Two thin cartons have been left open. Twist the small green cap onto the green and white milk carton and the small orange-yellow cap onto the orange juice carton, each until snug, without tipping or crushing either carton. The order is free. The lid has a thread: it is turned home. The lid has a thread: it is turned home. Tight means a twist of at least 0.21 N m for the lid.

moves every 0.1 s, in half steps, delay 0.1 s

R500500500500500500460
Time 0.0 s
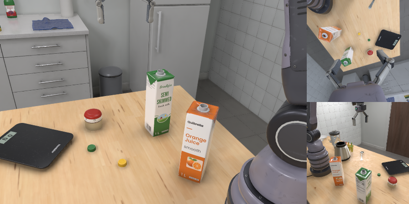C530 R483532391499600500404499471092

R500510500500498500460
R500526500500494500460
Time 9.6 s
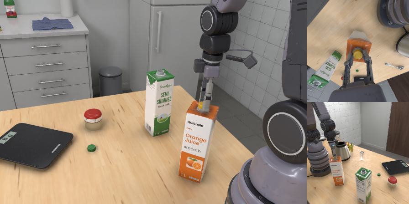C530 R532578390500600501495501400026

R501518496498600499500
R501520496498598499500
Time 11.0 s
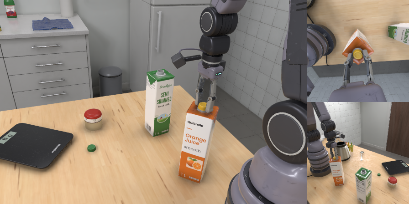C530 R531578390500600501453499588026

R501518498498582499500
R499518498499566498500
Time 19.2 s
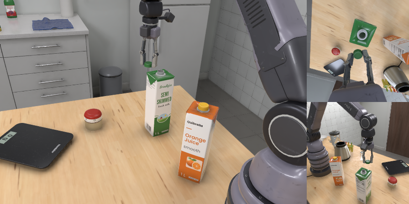C530 R497570436500600500592500460026

R538506522500476500500
R520510511500488500500
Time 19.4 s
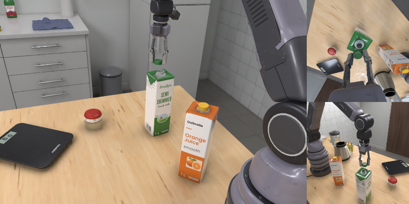C530 R503569439500600500596500473026

R507508504500494500500
hold
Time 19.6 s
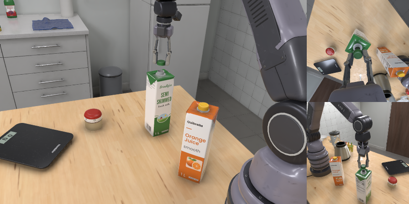C530 R505570440500600500597500476026

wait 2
R500502500
R501506502
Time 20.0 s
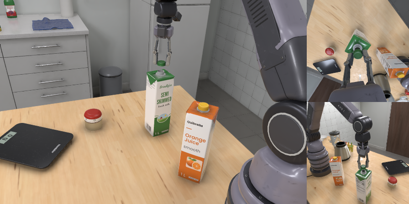C530 R505571440500600500597500477026

R501510504
R501510504
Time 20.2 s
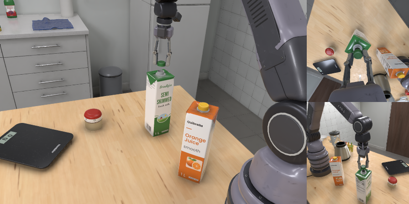C530 R505571440500600500597500477026

R501510502
R501510502
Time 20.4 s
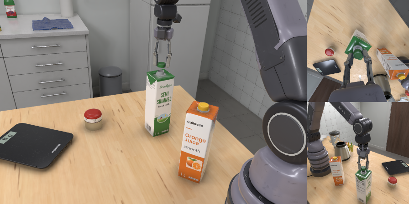C530 R505572441500600500597500477026

R501510502
R500510500
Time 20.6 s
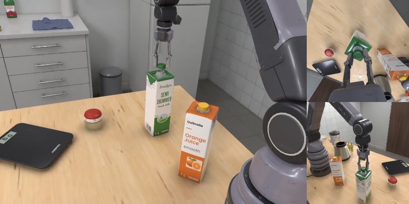C530 R505574441500600500597500477026

R499508498
R498508499
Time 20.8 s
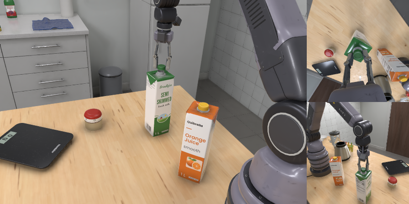C530 R505575441500600500597500477026

R497508497
R499508496
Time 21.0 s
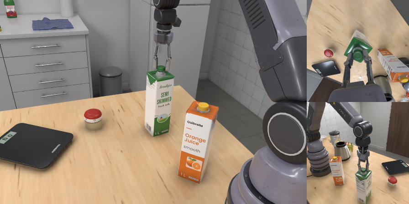C530 R505576441500600500597500477026

R499506498
R500506500
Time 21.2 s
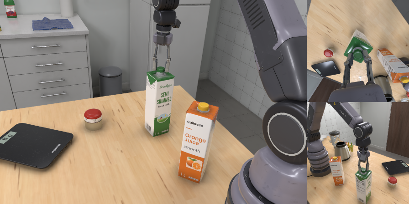C530 R505576440500600500597500477026

R501508502
R501508502
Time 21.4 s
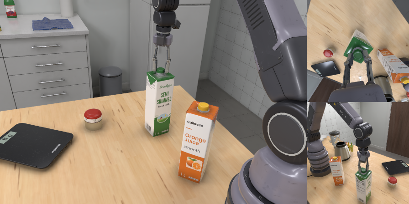C530 R505577440500600500597500477026

R500500500
hold
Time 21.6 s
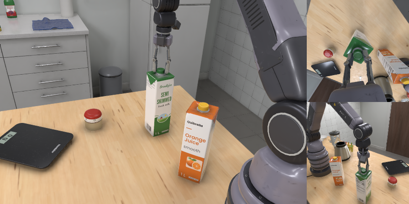C530 R505577441500600500597500477026

hold
hold
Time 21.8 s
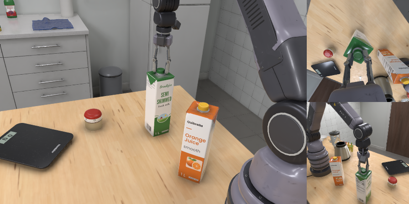C530 R505577440500600500597500477026

hold
hold
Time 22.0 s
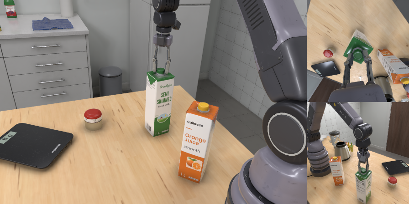C530 R505577440500600500597500477026

R500502500500514500500
R500508500500542500500
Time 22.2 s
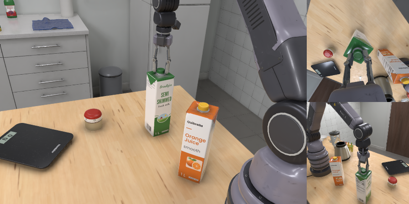C530 R505577440500600500597500477026

R501514498502568499500
R501516498501586498500
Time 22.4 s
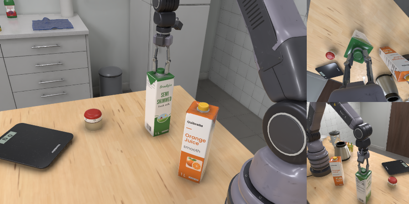C530 R505577440500600500593500463026

R501518498499594498500
R501520498500596500500
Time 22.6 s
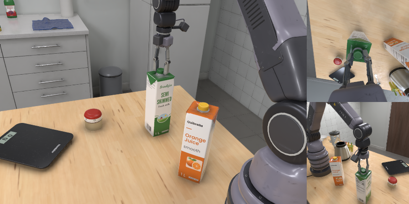C530 R505577440500600501577500436026

R501520496500598500500
R501520496498600499500
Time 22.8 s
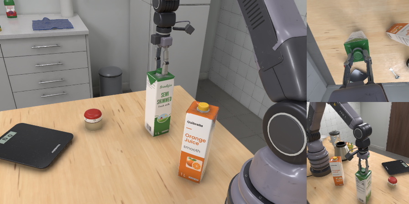C530 R505577440500600501549501413026

R501520496498598499500
R501520496499598498500
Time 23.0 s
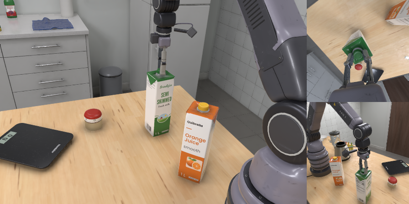C530 R505577440500600501514501401026

R501520496499598498500
R501520496498598501500
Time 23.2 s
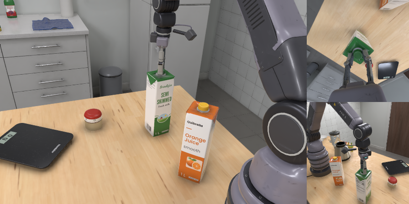C530 R505578440500600501477501403026

R501520496498598501500
R501522496498600499500
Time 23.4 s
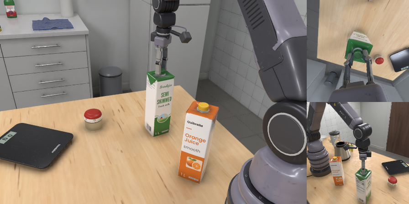C530 R505578440500600501444500417026

R499522496498600499500
R499522496499598498500
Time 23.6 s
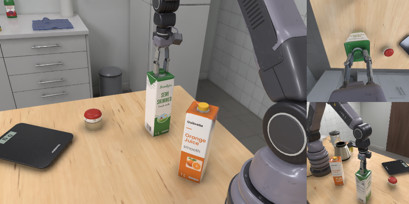C530 R505578440500600501417500444026

R499520496500598500500
R499520496498598501500
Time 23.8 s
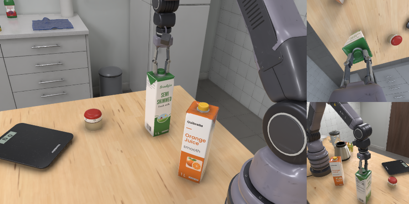C530 R505578440500600501403500478026

R499520498498598501500
R501522498500598500500
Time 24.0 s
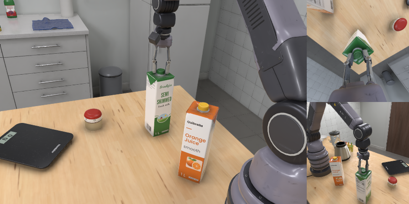C530 R505578440500600501401500514026

R499520496500598500500
R499520496498598501500
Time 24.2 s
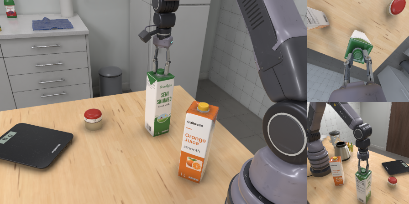C530 R505578440500600501413500549026

R499520498498598501500
R499520498498600501500
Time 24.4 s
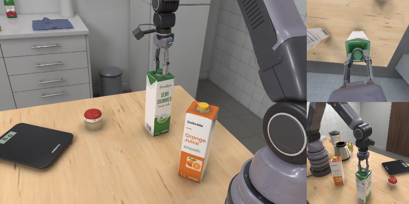C530 R505578440500600501436499577026

R499520498500594500500
R499520498500580500500
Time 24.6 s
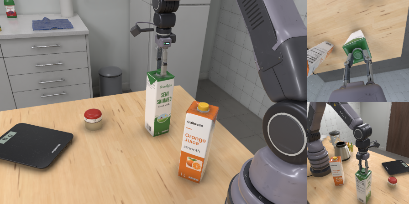C530 R505578440500600500469500595026

R499520498498564501500
R499520498498550499500
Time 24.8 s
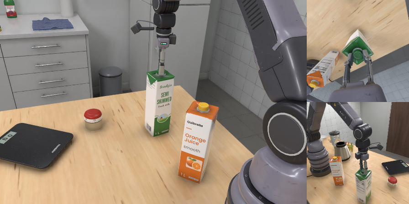C530 R505578440500600501499499600026

R501522498499540498500
R501520498500532500500
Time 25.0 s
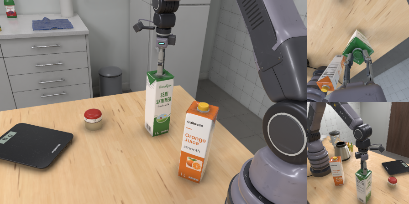C530 R505578440500600500518500598026

R501520498498524501500
R501520498498520499500
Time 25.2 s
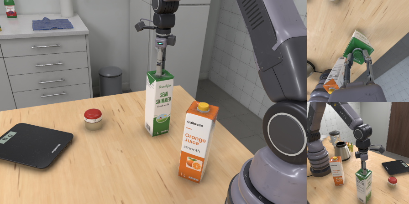C530 R505578440499600501530499596026

R503520497498516499500
R503520497
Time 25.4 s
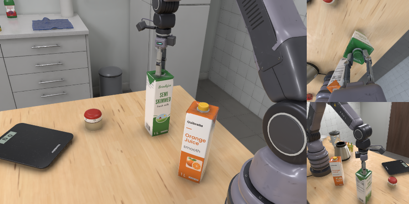C530 R504578440499600501536500593026

hold
hold
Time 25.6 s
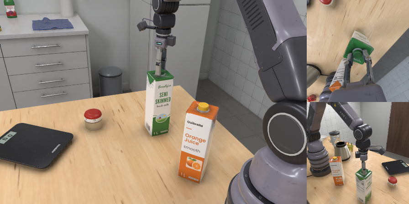C530 R505578440499600501539500592026

hold
R503522495499504498500
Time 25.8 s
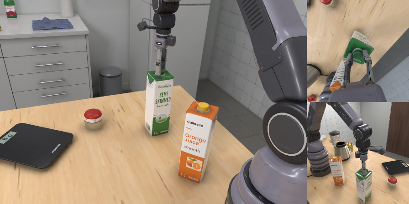C530 R505578440499600501539500592026

R503524495499508498500
R503524495498510499500
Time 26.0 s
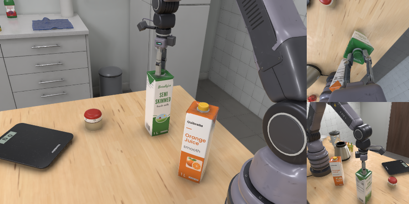C530 R505578440500600501540499592026

R503522495498512499500
R503522495498514499500
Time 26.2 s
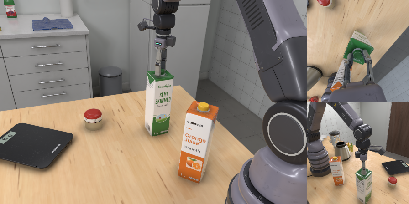C530 R505579440500600501543499590026

hold
hold
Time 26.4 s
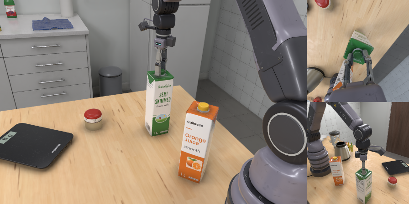C530 R505579440500600501547499588026

R501522498498506499500
R501520498498512499500
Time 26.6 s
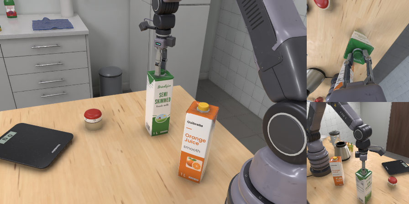C530 R505579440500600501548499588026

R501520498498516501500
R501520498498518501500
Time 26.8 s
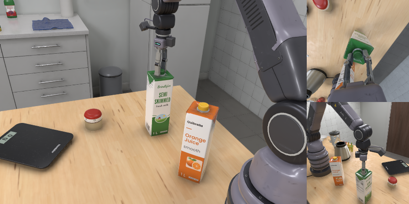C530 R505579440500600501551499586026

R503520497498514499500
hold
